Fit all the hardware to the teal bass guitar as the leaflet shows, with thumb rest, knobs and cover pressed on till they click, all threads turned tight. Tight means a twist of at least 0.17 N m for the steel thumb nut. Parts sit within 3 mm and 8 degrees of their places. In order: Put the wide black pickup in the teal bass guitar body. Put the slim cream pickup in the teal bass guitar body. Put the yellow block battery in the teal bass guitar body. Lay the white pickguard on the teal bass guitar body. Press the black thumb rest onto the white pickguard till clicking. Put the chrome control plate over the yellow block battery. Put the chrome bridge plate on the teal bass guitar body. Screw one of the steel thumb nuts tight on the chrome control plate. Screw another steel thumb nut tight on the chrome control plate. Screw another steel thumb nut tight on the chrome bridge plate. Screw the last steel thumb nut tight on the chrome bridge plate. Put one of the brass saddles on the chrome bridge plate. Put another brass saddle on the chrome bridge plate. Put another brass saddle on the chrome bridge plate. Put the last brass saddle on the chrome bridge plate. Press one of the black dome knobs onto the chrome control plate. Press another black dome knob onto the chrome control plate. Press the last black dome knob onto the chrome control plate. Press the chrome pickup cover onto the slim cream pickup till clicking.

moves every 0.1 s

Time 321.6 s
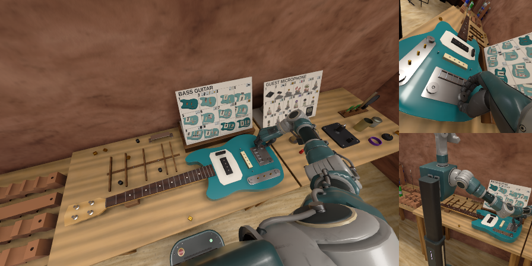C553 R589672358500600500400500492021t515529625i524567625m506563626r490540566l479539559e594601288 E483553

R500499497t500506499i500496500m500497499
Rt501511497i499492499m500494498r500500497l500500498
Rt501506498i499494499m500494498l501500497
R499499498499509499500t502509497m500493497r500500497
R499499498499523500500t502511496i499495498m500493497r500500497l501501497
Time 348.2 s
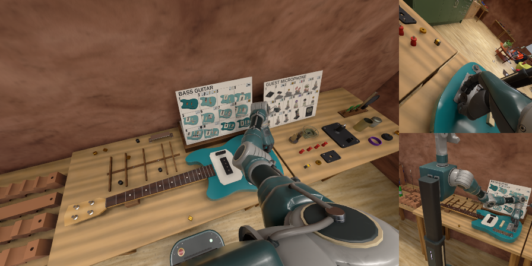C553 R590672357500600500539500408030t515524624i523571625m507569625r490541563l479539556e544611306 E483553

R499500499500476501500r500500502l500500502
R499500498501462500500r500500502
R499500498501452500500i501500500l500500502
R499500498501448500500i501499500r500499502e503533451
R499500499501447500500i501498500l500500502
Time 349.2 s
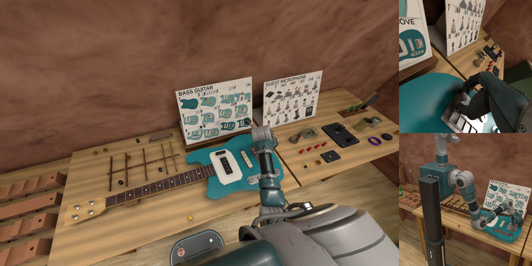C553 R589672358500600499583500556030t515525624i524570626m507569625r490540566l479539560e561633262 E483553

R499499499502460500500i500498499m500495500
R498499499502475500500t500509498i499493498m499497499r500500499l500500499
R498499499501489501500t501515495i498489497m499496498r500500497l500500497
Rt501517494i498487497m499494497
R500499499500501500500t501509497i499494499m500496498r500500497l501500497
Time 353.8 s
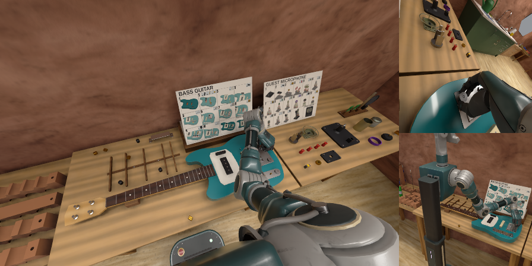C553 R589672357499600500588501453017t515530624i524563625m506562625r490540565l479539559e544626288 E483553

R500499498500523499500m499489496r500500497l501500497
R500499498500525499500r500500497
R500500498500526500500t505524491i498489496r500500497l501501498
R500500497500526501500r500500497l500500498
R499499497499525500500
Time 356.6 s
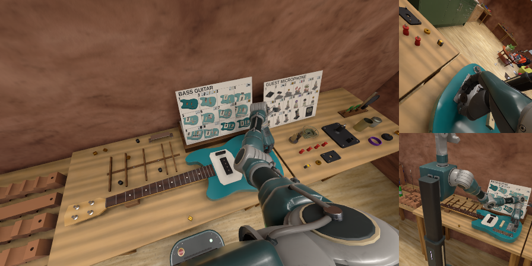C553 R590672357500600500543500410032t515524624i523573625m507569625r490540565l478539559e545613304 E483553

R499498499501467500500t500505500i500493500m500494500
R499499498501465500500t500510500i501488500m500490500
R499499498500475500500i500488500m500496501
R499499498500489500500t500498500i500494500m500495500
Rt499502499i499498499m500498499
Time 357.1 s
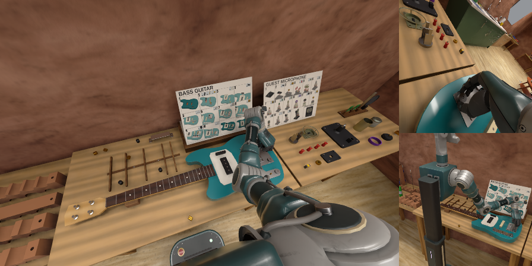C553 R590672357500600500579500439020t516527625i524563626m507561626r490540566l478539559e543623293 E483553

Rt500513496i499494497m499494497r500500498l501500499
R499499499500506500500t502525492i498489496m499491496r500500497l501500497
R499499499500513500500t502525491m499491496
R500499499500518500500i498488496r500500497l501500497
R500499498500519500500i498487496m500491496r500500497
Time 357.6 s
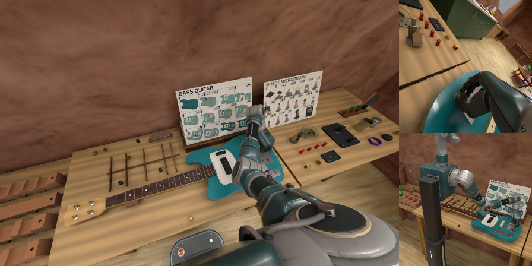C553 R590672357500600500565500424015t513531624i524563625m506560624r490540562l479539556e543620297 E483553

R500499498500518500500t504518494i498489496m500493497l501500498
R500499498500517500500i498490497r500500497l500500498
R500499498500516500500t506521493i498490497m500492497l500500498
R500499498500516500500t508524491i498489496m500490496r500501497l500501498
R499499498500512500500t509526490i498488496m499489495l500501498
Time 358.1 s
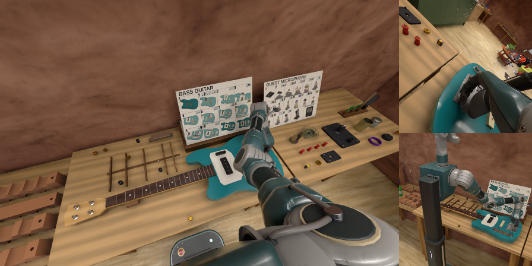C553 R590672357500600500540500408015t511531623i523561625m507560625r490540558l479540553e545613304 E483553

Rt510527490m499488495
Ri498488496r500501499l500501499
Rt511527490
Rt511528489i498487495r499501499l500501499
Rt512537482i497482493m499483492r499501499
Rt513538481i496481492m499482491
R501499498500505500500t513540479i496479491m498481490r500502499l500501500
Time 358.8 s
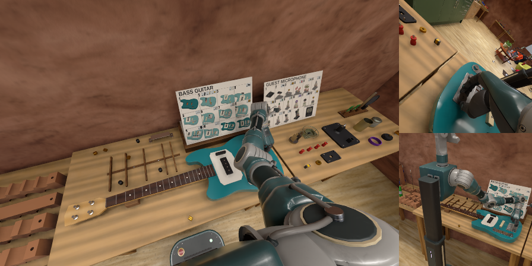C553 R589672357500600500538500407014t512531624i524561625m510559625r490542556l478541551e546612305 E483553

R501499499500510500500m496480490
R502499499500514500500
R502499499501515499500
R503499498501510499500t514539479i492478490m501491495
hold
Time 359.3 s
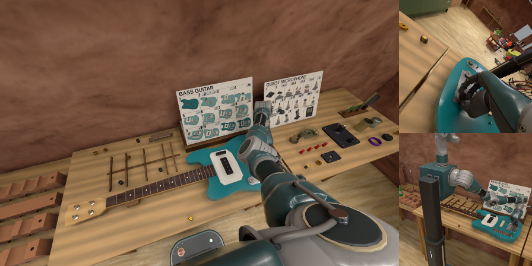C553 R589672357500600500518500402008t511534623i529559625m504553623r490543556l478542551e549608309 E483553

R503498498500501500500t516539479i491477489
Rt515537481
Rm501492496
Rt514532485i494479491
Rt507516495i497490497m501497498
Rt499500500i501500500m499500500
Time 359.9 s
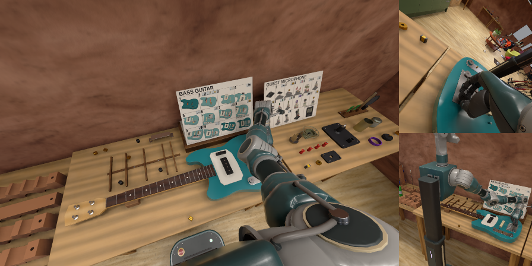C553 R589672357499600500518500402010t512533623i526562625m505553623r490543556l478542551e549607309 E483553

Rt500499500i501501500m499501500
R503499498i501502500m499502500
Rt502500500i500503500m500502500
Rt502498499i500505500m500504500
Rt505493500i500509500m500512501r500498504l501498503
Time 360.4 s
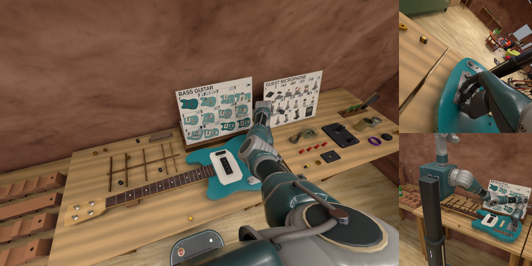C553 R590672357499600500518500402017t509529623i527565625m503557623r490543556l478542551e549607309 E483553

Rt506494500i499509499m502515501l500499503
Rt507495501i497506500m503512501r500498507l500499504
Rt503499501i498500500m502504501r500499504l500499502
R499495499500489500500t500501501i499497501m501499501r500500504l501498504
R499490498501473500500r500500502l501499504
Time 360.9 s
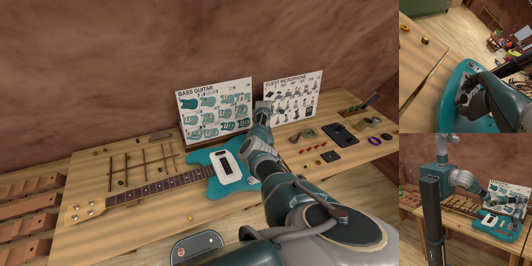C553 R590672357500600500524500403034t516523624i524571625m506571625r490541563l478540556e548608308 E483553

R499488498501458500500r500500502l501499503
R500489498501448499500r500500502l500500502e494538458
R500493498500443499500t500501500l500500501
R500497498500441500500
R499499498500447500500i499500500
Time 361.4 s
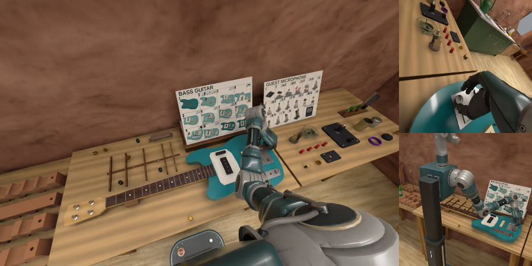C553 R590667357500600500588500452031t515524625i524570626m506570625r490541566l479539559e546627285 E483553

R499500498501456500500r500499500
R498494499501471500500
R497485499500487500500e511502490
R485480495500490500500
R470481489500484500500e510505479
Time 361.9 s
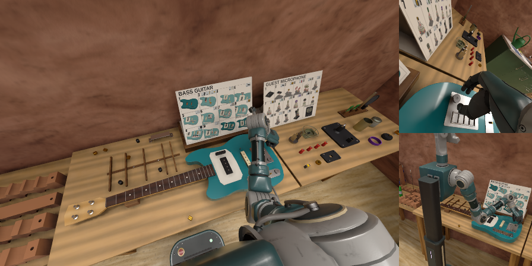C553 R587662356500600500599500511030t515524625i523570626m506570625r490540566l479539560e551632272 E483553

R457486483500477500500e513507471
R454490482500474500500e509506470
R452493482500474500500e503505472
R451494483500474501500e503504474
R451496483500474501500e511501477
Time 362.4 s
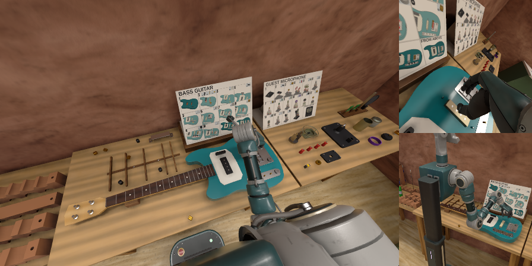C553 R562657348500600500584500554030t515524625i523570626m506570625r490540566l479539560e555635257 E483553

R452497483500474500500e513499480
R453498483500473500500e510499482
R452499482500473501500e507500485
R452499482500474501500e507499488
R452499483500474500500e507498491
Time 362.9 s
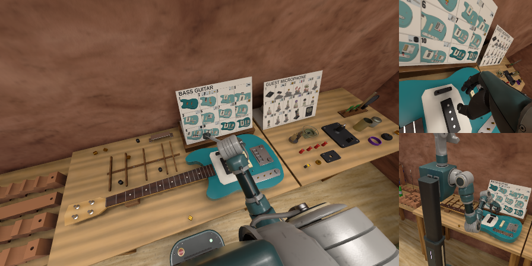C553 R537656339501600499548500588030t515524625i523570626m506570625r490540566l479539560e560635248 E483553

R453499483500474500500e507498494
R454499483500474501500e506499497
R461499485500479501500e505499499
R471500489500485501500
R484499494501491501500
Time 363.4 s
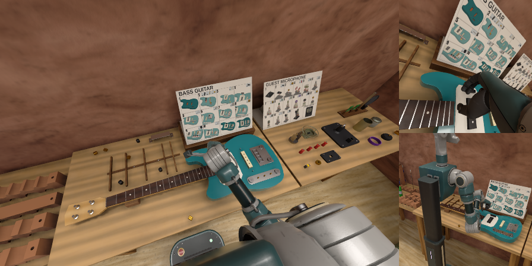C553 R515657332501600499509500600030t515524625i523570626m506570625r490540566l479539560e562635247 E483553

R494499497
R499500498500499500500
hold
hold
Rt500498500i500503500m500498499
Rt500489502i499513502m499487491
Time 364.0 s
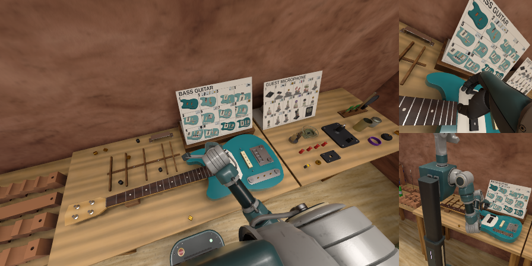C553 R514657331501600500505500600031t515524625i523570626m506569625r490540566l479539560e563634247 E483553

R499499499t500476501i496525501m499478475
Rt500469499i495530498m500477458
Rt500475497i494522496m501488464
Ri495511497
Rm500499493
